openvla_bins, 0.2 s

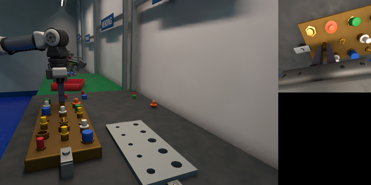R -299 22 702, -2 97 23, 40 22 -89, 12. Base. Camera 256, 3 -97 -23

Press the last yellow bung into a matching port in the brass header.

128 123 127 128 128 128 61 128 128 128
